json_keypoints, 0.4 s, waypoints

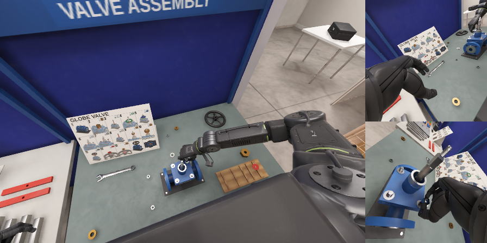R 356 -120 146, 0 0 -100, 35 94 0, 7, tips 14 25 91, 15 50 92, 5 38 54, -8 36 48, -18 35 44. L 225 444 260, 0 -40 -92, -93 34 -14, 47, tips 13 -10 104, 20 -69 105, 5 -69 105, -8 -34 55, -18 -33 50. Base. Head -18 53. Camera 122 -22 803, 57 -19 -80, -31 -95 0
{"right": {"points": [356.5, -119.9, 266.1, 351.3, -132.7, 146.1, 360.6, -107.5, 146.0], "thumb": [14.4, 24.6, 91.0], "index": [15.2, 50.4, 91.5], "middle": [5.0, 37.8, 54.3], "ring": [-8.5, 35.5, 48.2], "little": [-18.4, 34.6, 43.6]}, "left": {"points": [225.6, 492.0, 369.6, 194.1, 455.2, 254.9, 255.9, 432.6, 264.4], "thumb": [12.6, -9.6, 104.4], "index": [19.6, -68.9, 105.4], "middle": [5.4, -68.6, 105.5], "ring": [-8.0, -34.0, 55.2], "little": [-18.2, -32.8, 49.7]}, "base": [0.0, 0.0, 0.000], "head": [-0.317, 0.924]}

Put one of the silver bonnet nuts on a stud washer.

{"right": {"points": [355.7, -120.2, 261.7, 351.7, -129.7, 141.8, 358.7, -111.0, 141.7], "thumb": [15.2, 28.8, 89.1], "index": [15.9, 46.1, 89.6], "middle": [5.0, 37.8, 54.2], "ring": [-8.6, 34.8, 48.9], "little": [-18.1, 34.6, 43.5]}, "left": {"points": [225.5, 492.0, 369.6, 194.2, 455.2, 254.8, 255.8, 432.7, 264.4], "thumb": [12.5, -8.9, 104.1], "index": [19.6, -68.7, 105.4], "middle": [5.4, -68.4, 105.5], "ring": [-8.0, -33.9, 55.6], "little": [-17.4, -32.4, 50.1]}, "base": [-0.1, -0.1, 0.000]}
